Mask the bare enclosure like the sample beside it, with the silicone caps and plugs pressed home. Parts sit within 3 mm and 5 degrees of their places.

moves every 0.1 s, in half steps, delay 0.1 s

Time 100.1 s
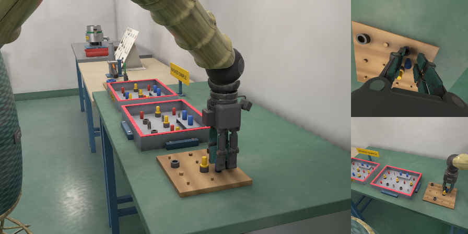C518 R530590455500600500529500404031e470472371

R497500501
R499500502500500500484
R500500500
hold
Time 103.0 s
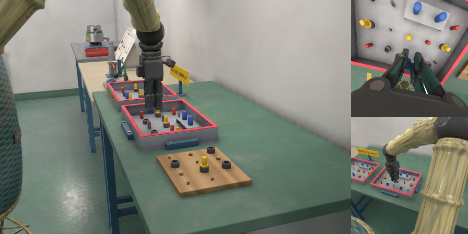C518 R484578538500600499529499404016e463458438

R493532512
R498526503
hold
R501502498
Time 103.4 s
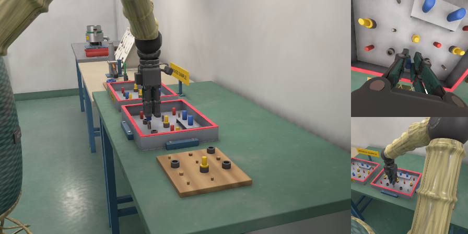C518 R482585542500600500529500404016e464460444

hold
hold
R500502500
hold
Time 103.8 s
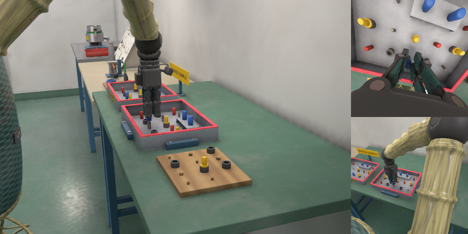C518 R482585542500600500529500404016e464460444

R498506499
R498510499
R500512500
R500510500
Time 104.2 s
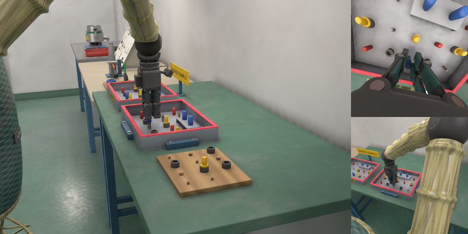C518 R482587542500600500529500404017e464461445

R500506500
hold
hold
R500518500500500500492
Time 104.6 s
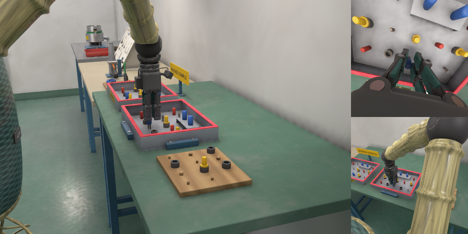C518 R482588542500600500529500404017e465461445

R500534500500500500492e514518511
R499540502500500500492
R499536502
R499530502
